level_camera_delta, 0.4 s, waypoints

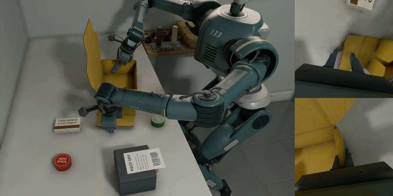R -140 695 1085, -50 87 -3, -5 0 100, 9. L -112 695 706, -2 94 34, -3 -34 94, 40. Base. Camera 718, 2 62 78, 100 -3 0

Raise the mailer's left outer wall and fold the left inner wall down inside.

R499508502500501504498 L498485515516500501500 B500500500
